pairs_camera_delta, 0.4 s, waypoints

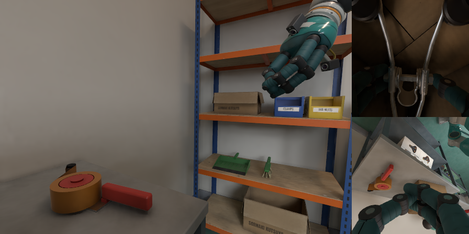R 175 -54 309, -61 78 -9, 25 8 -97, 0, tips 0 1 142, 12 -1 144, -12 -1 144. L -274 193 138, 29 92 25, -51 -7 86, 60, tips 0 38 145, 12 -39 146, -12 -39 146. Base. Camera 246, 0 -100 -9

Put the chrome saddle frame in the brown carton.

R: position x=+0 y=+1 z=+0 rotation rx=-0.3 ry=-0.1 rz=+0.1 thumb thumb_x=+0 thumb_y=+20 thumb_z=-14 index index_x=+0 index_y=-17 index_z=-10 middle middle_x=+0 middle_y=-17 middle_z=-10 | L: position x=+0 y=+0 z=+0 rotation rx=+0.0 ry=+4.0 rz=+0.4 grip=-15 thumb thumb_x=+0 thumb_y=-35 thumb_z=-11 index index_x=+0 index_y=+29 index_z=-6 middle middle_x=+0 middle_y=+29 middle_z=-7 | base forward=+0 left=+0 turn_left=+0.0
